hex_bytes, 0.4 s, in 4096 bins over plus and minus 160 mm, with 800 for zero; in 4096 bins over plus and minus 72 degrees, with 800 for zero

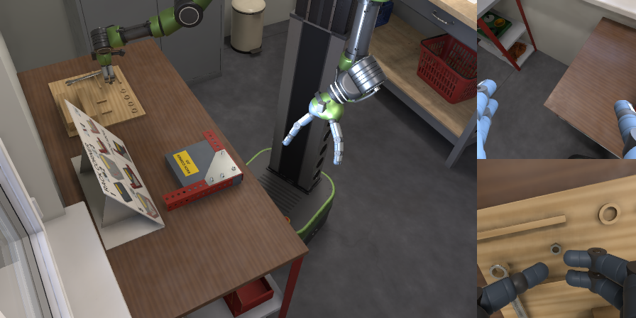R -488 1189 1502, 0 100 0, 37 0 -93, 15, tips 0 -16 129, 12 15 130, -12 16 131. L 233 861 817, -27 77 -59, -85 11 52, 126, tips 0 75 145, 12 -74 147, -12 -74 147. Base. Camera 1229, 3 74 67, 100 -4 0

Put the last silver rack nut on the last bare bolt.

7F7806910800800800E1D800800800800800800800800800800800800800800800000800800800800800800800800800800800800
